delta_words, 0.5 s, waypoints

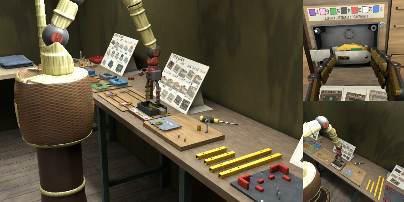R 6 727 2110, 0 100 0, -50 0 86, 78. Base. Camera 801, 0 33 94, 100 1 0

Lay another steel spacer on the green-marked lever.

R down 5 tipaway 0 close 11 B500500500
